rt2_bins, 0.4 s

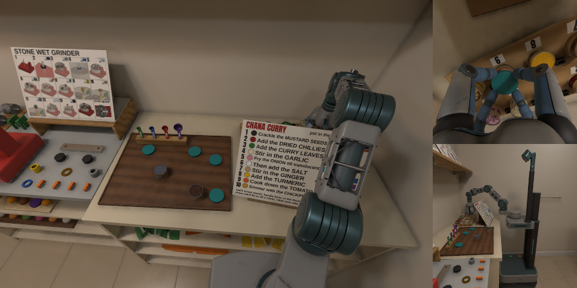R 666 -211 939, 0 0 -100, 90 43 0, 51, tips 0 -35 157, 35 0 157, 0 35 157, -35 0 157. Base. Head 5 48. Camera 19 170 1566, 67 6 -74, 9 -100 0

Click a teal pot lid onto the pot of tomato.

0 128 128 122 128 128 128 197 128 128 128 128 128 128 128 128 128 128 128 128 128 128 128 128 128
